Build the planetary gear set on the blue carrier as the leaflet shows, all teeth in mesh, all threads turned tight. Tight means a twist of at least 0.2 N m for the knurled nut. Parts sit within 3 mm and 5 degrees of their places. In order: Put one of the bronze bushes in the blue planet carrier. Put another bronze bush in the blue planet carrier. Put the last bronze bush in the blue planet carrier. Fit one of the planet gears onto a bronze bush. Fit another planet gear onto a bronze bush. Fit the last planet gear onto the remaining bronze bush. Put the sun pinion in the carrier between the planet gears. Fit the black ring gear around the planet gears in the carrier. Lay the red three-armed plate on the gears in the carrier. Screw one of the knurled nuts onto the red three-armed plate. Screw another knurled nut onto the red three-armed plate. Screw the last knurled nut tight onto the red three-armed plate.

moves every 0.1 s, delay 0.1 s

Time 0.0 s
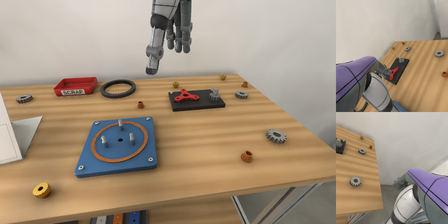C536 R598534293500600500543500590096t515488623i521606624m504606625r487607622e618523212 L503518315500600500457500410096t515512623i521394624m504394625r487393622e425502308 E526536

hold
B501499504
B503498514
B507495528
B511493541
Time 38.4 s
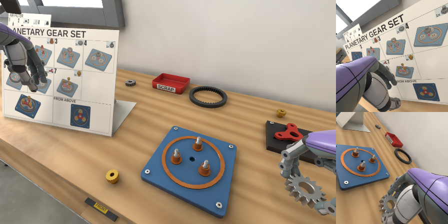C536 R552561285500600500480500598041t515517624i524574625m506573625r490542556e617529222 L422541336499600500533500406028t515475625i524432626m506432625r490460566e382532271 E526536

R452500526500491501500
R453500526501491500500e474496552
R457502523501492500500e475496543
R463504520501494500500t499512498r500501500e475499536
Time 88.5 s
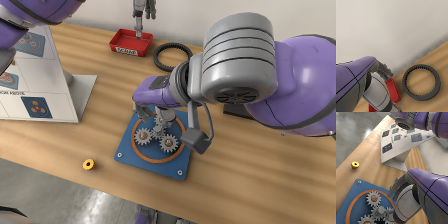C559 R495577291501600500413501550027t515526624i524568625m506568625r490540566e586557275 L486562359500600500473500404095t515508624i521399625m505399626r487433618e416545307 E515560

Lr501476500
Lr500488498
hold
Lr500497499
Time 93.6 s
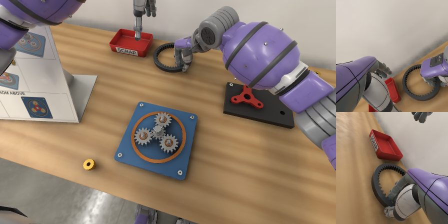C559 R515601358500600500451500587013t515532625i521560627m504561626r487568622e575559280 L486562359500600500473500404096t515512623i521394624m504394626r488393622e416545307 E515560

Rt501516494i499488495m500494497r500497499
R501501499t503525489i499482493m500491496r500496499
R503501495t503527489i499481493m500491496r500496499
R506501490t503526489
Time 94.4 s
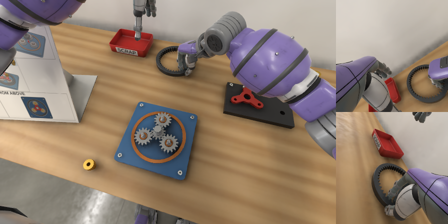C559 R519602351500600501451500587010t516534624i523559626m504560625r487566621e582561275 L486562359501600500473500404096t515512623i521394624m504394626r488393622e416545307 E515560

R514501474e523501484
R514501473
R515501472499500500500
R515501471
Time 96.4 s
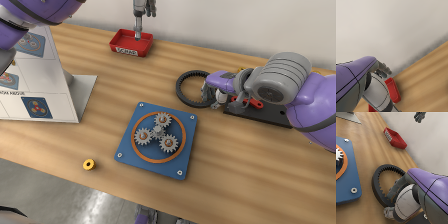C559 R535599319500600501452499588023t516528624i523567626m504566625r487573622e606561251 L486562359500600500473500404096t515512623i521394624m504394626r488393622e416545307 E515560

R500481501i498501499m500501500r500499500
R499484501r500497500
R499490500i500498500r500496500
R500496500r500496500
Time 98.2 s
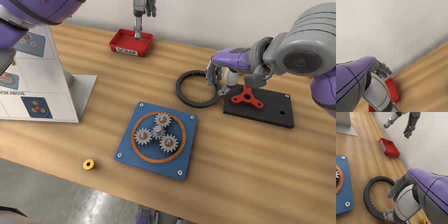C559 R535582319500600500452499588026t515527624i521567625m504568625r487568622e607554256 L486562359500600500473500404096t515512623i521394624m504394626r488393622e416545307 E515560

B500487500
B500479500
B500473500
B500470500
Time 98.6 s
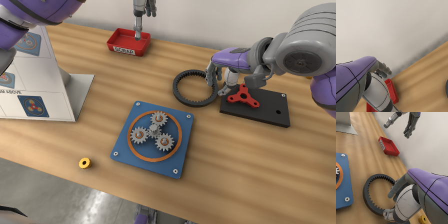C559 R535582319500600500452500588026t515527624i521567625m504568625r487568622e609554255 L486562359501600500473500404096t515512623i521394624m504394626r488393622e418545306 E515560

B500471500
B500475500
B500484500
B500493500
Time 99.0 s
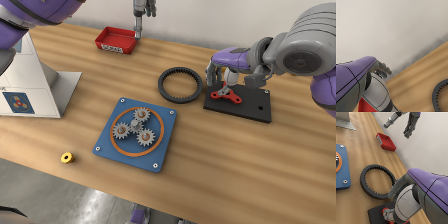C559 R535582319500600501452499588026t515527624i521567625m504568625r487568622e607554256 L486562359500600500473500404096t515512623i521394624m504394626r488393622e416545307 E515560

hold
hold
hold
hold
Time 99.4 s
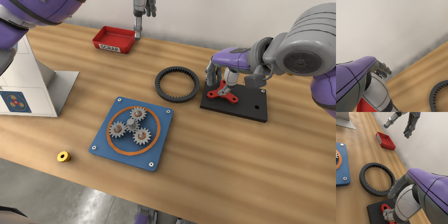C559 R535582319500600500452500588026t515527624i521567625m504568625r487568622e607554256 L486562359500600500473500404096t515512623i521394624m504394626r488393622e416545307 E515560

hold
hold
R498500504500496500500 L501503498500504500500t500499500i500504501m500501499r500501500
R497500509500492500500 L503506496500509500500t500494501i500512501m500507499r500507500
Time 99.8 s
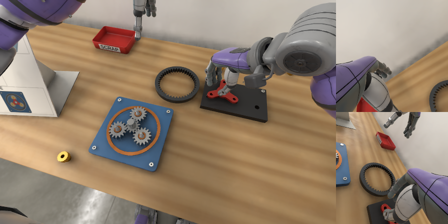C559 R535582319500600500451500587026t515527624i521567625m504568625r487568622e607554256 L486562359500600500473500404096t515512623i521395624m504394625r488393622e416545307 E515560

R495500513500486500500 L504510495500515500500t500488501i500516501m500512500r500512500
R494500516500481500500 L505513493500521500500t500485501i500513501m500513501r500512500
R493500519500477500500 L506514492500525500500t500487500i500512500m500513500r500512500
R493499520500474500500 L506515492500528500500t500488500i500512500m500512500r500512500
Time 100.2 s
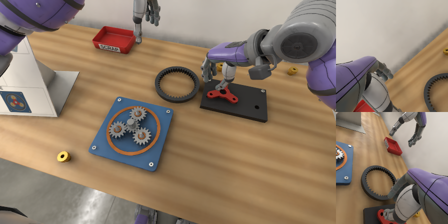C559 R533582324500600500436500577026t515527624i521567625m504568625r487568622e605553259 L488566356500600500454500411077t515500624i521411625m504406625r488405622e413546305 E515560

R493500520500472500500 L505515492500529500500t500488500i500510500m500512500r500512500
R493501519500473500500 L505514492500528499500t500488500i500512500m500512500r500512500
R493502519500472500500 L505514493500529499500t500490500i500511500m500512500r500512500
R494503519501473500500 L505514494500528500500t500491500i500506500m500511500r500512500
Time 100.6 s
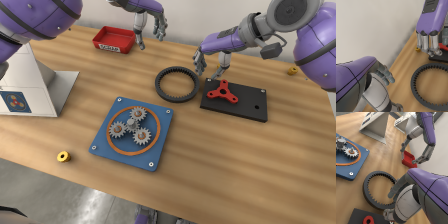C559 R530583333500600499409500542026t515527624i521567625m504568625r487568622e596551270 L491573353500600500419500442043t515483624i521427626m504423625r488422622e411549302 E515560

R494506519501472500500 L505515493500529500500t500492500i500503500m500505500r500505500
R494510517500473500500 L505514493500529500500t500497500m500504500r500504500
R495514513500475500500 L504515494500529500500t500501500i500502500m500501500
R497516509501478499500 L504515495500529500500t500496499i500504499m500503499
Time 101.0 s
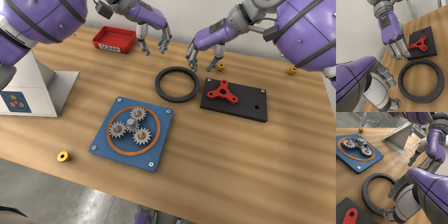C559 R528585340499600499400500508026t515527624i521567625m504568625r487568622e586550278 L492578350500600500403500475029t515475625i521432626m504431625r488431622e413551303 E515560

R499514505501484499500 L504516495500529500500t500498500i500501500m500501500
R499510503500489500500 L504516495500528500500i500499500
R500506501500494500500 L503517496500526500500
R500502500 L502516497500524500500
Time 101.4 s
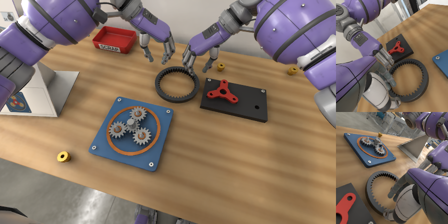C559 R527591342499600499402499481026t515527624i521567625m504568625r487568622e576549284 L494586348501600500402501522026t515474624i521433625m504433625r488432622e422555306 E515560

L501513498500518501500
L500510499501512501500
L500505500501506500500
L500502500500502500500
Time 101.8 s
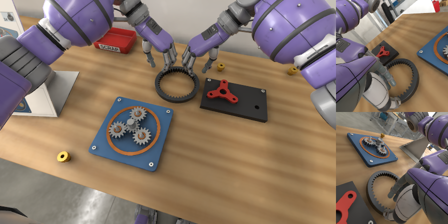C559 R527591342500600500402500481026t515527624i521567625m504568625r487568622e576549283 L494591347500600500410500545026t515474624i521433625m504433625r488432622e426556308 E515560

hold
hold
R500508500 L500508500e498499500
R501516500 L500515500
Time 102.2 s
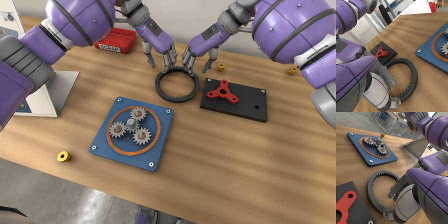C559 R527591342500600500402500481026t515527624i521567625m504568625r487568622e576550283 L495591347500600500411500545026t515474624i521433625m504433625r488432622e426555308 E515560

R501519500 L500518500
R500516501 L500517500
R500514500 L500514500
R500511500t500502500i500498500m500497500r500497500 L500511500t500497500i500503500m500503500r500503500
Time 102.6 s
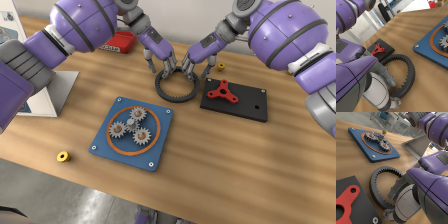C559 R527599342500600500402500481026t515527624i521567625m504568625r487568622e575553283 L495599347500600500411500545026t515474624i521433625m504433625r488432622e426558307 E515560

R500508500t500504500i500495500m500495500r500495500 L500508500t500495500i500505500m500505500r500505500
R500505500m500495500r500498500 L500505500t500495500i500505500m500505500r500501500
Rt500504500i500495500m500495500r500501500 Lt500495500i500505500m500505500
Rt500504500i500495500m500495500 Lt500495500i500505500m500505500
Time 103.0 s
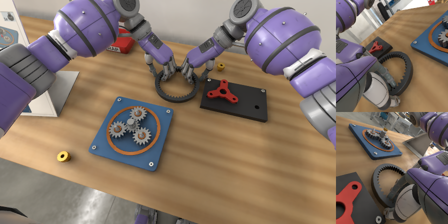C559 R527601342500600500402500480017t515530624i521563625m504563625r487566622e575554283 L495601347500600500411500545016t515469625i521438625m504438625r488434622e427559307 E515560

Ri500495500m500495500 Lt500498500i500505500m500501500
Rt499504500i499500500m500500499 Lt500495499i500503499m500502499r500501500
Rt500509497i499494498m500497498r500498499 Lt501484495i500508497m500505498r500503499
Rt502519493i499488496m500494497r500496499 Lt503475490i499514494m501509496r500504499
Rt503526489i499483493m500490496r500495499 Lt503472488i499516494m501509496r500505499
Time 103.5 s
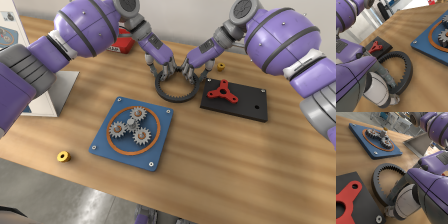C559 R527602342500600500402500481010t515535624i520559625m504560625r487566622e575554283 L495602347500600500411500545011t515466624i521441625m504440625r488434622e427559307 E515560

L500501500i499516494m501510496
Rm500490496 Lm500510496
hold
R500499501r500496499 L500499500r500505498
R500493501e504493501 L500493500
R500484500e506490501 L500484500
R500472499500501500500 L499472500500500500500
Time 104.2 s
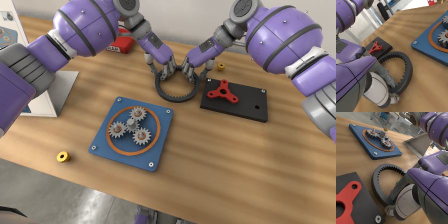C560 R527599342500600500402500480010t515534624i520558625m503560625r487566621e576552283 L495599346500600500411500545010t515466624i521441626m504440625r488435621e426558307 E515560

R498464496500502500500 L498464498499501500500r500503499
R494460490499503500500 L494460492
R489461484498503500500 L489462486499501500500
R483470476498503500500 L483470479498502501500
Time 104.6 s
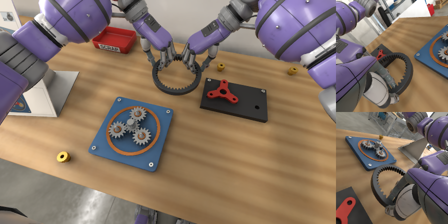C560 R524584338500600499401500483010t515534624i519558625m503560625r487566621e580547282 L492584344500600499412500547010t515466624i521441626m504440625r488434621e423553308 E515560

R479481470498503500500 L479480473498503501500
R477489466498503501500e512505492 L477489469498503501500
R476495464498503501500e511506492 L476496468497502500500
R475499463498503501500e508508492 L475499467497502500500e469496480
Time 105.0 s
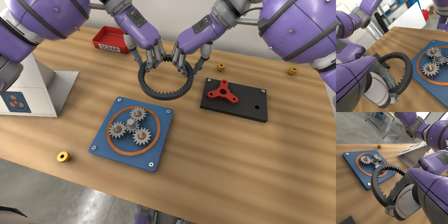C559 R515578325500600497401499487010t515535624i519558625m503560625r487566621e584549279 L483578332499600497414501551010t515466624i521441626m504440625r488434621e412551302 E515560

R474500463497504501500e505509493 L475500467497503500500e469493478
R475499465e502508495 L475499468498503501500
R474501464498503501500e500508497 L475500467498503501500
R475502465498503500500 L476502467498502501500
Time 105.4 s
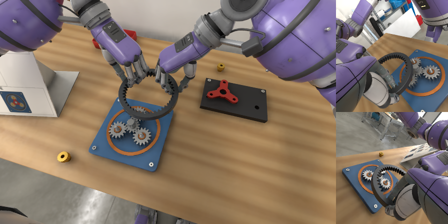C559 R504579310499600495400499491010t515534624i519558625m503560625r487566621e586552277 L473578318499600495416501555010t515466624i521441626m504440625r488434621e399548293 E515560

R475504464498503501500 L476504467497502500500
R480511471498502501500 L480512473
R485520479498502501500 L485520481499501500500
R492521489 L492521490499501501500
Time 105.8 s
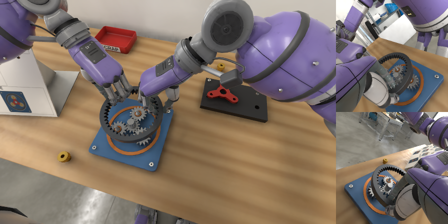C559 R495584298498600493400498494010t515534624i519558625m503560625r487566621e584557276 L464584306499600494418502557010t515466624i521441626m504440625r488434621e390543282 E515560

R498518496 L498518497
R501510500 L500510500
hold
R500499500
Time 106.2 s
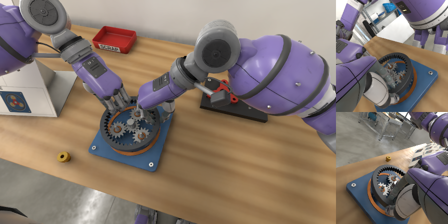C560 R495589297498600493400497494009t515535624i519558625m503560625r487566621e584560274 L463589305498600493418502557010t515466624i521441626m504440625r488434621e389544281 E515560

hold
L500499500
R500501500 L500501500
R500504499 L500504500
R500505499500501500500 L500505499499500500500
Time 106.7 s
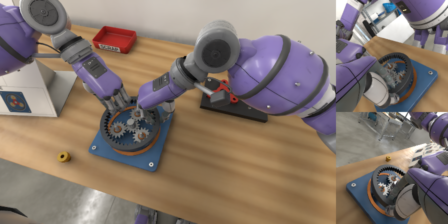C559 R495589297498600493400497494009t515534624i519558625m503560625r487566621e584561274 L463589306498600493418502557010t515466624i521441626m504440625r488434621e389545281 E515560

R500505499500502499500 L500505499
R500504499t503526489 L500504500
R500503499499501500500 L500503500
R500503500 L500503500t504473488i499516493r500502500
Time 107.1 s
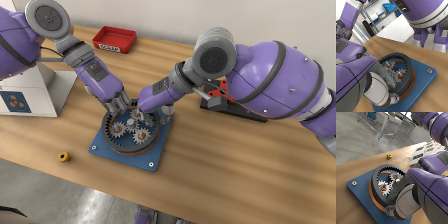C559 R495592296498600493400498496009t515534624i519558625m503560625r487566621e584562273 L463592305498600492418503557010t515466624i521441626m504440625r488434621e389546281 E515560

R500503500 L500503500
R500504500 L500504500
R500505500 L500505500
R500506500 L500506499
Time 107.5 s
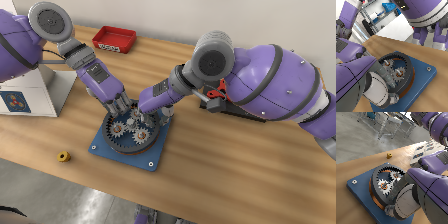C559 R495594296498600492400498496009t514534624i519558625m503560625r487566621e584563273 L463594305498600492418503557010t515466624i521442625m504440625r488434621e390546281 E515560

R500506500 L500506499
R500505500 L500505500
R500503500
L500500500
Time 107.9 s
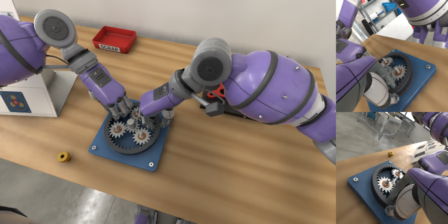C559 R495597296498600492400498496010t514534624i519558625m503560625r487565621e584564272 L463597305498600492418503557010t515466624i521442625m504440625r488434621e390547281 E515560

hold
hold
R500501499500499500500t501514495i501493497m501495498r500498500 L499501500t502486495i500508497m500505498
Rt499500500i500499500m500499500r500501500 Lt501500500i500501500m500501500r500501500
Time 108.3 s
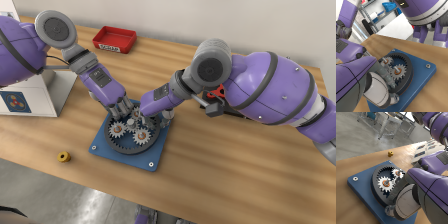C559 R495597296498600493400497495010t515534624i520559625m503560625r487565621e584564272 L463597306498600492418503557011t515466624i521441625m504440625r488434621e390547281 E515560

Rt500499500i500501500m500501500 Lt500501500i500499500m500499500r500499500
R500499500t500499500i499501500m500502500r500502500 L500499500t500501500i500499500m500498500r500498500
R500493500t500498500i500502500m500502500r500503500 L500492500t500501500i500498500m500498500r500497500
R501485500t500501500i500499500m500500499r500501500 L500483500500498500500t500502500i500498500m500498500r500496500
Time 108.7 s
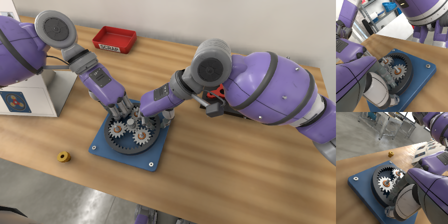C559 R495596296498600493400497495015t514532624i519561625m503562626r487567621e584564272 L463595305498600492418503557016t515469624i521439626m504438626r488432621e390547281 E515560

R504475502500499500500t500495500i500505500m500505500r500506500 L502473504501492500500t500503500i500497500m500497500r500496500
R509469506500498500500t501490500i501511500m500510500r500511500 L504469509501485500500t500502500r500499500
R522473514501497499500t501484500i501516500m500515500r500514500e511480504 L507474518501478500500r500502500
R535482521502496499500t500483500i501518500m501517500r500516500e517482498 L510482525500473500500r500504500
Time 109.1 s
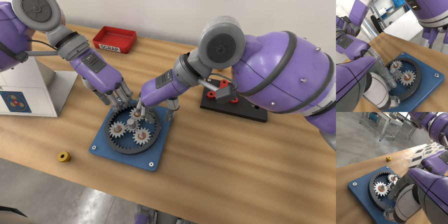C559 R497586298498600493400497493029t515525624i520569625m503570625r487576622e585560274 L464585308499600493410502544021t515471624i521436626m504435626r488430621e388543280 E515560

R542491525502495500500t500482500i501518500m501517500r500517500e518488493 L513489528501471500500m500501500r500504500
R543497526502495500500t500485500i500515500m501514500r500515500e516491492 L513493528501471500500r500503500
R544499527502495499500i500509500m500509500r500507500 L512496528502470500500
R543500526502495499500r500501500 L511497527502470500500
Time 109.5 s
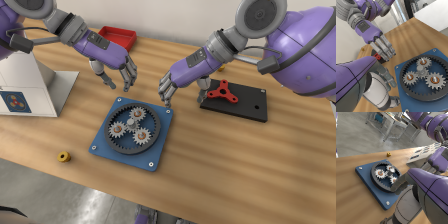C559 R517582310499600496401498485073t515503625i521592626m504591625r487597622e594553271 L470581321501600494400501497020t515471624i521436626m504436626r488434621e388542281 E515560

R543501526502495499500r500497500 L511497526502471500500
R542501525502495499500r500496500 L512498525501471501500e505501508
R540503524502495499500 L512498526501470501500e508503511
R534506520r500499500 L512498526502471501500
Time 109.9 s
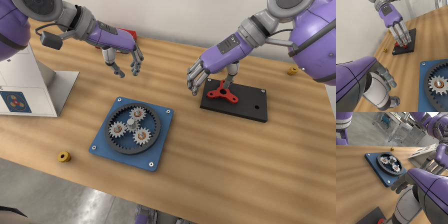C559 R535583320500600499403499477076t515501624i521592626m504592625r487593622e596550270 L475580333502600496410500456020t515471624i521436626m504436626r488435621e391543284 E515560

R523510514501498499500 L511498526502471501500
R513511508501498499500 L512497526501470501500
R505507504 L512497528501471501500
R502503501 L513498529501471502500
